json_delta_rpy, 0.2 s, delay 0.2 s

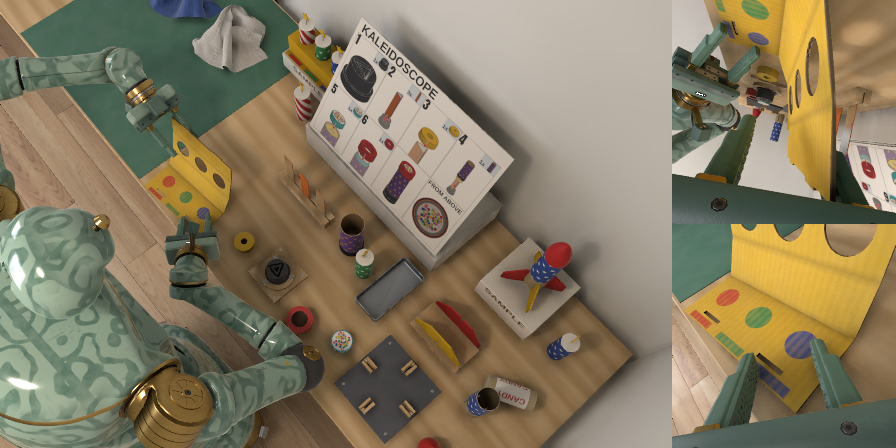R 372 119 17, 55 66 -51, 77 -64 0, 46. L 462 228 129, -5 -86 -50, 100 -2 -7, 49. Base. Camera 198 -502 1416, 26 25 -93, 69 -72 -1

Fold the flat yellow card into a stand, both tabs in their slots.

{"left": {"position": {"x": 2.3, "y": 13.2, "z": 1.1}, "rotation": {"roll": -7.0, "pitch": 0.8, "yaw": 1.6}, "grip": 0.18}}
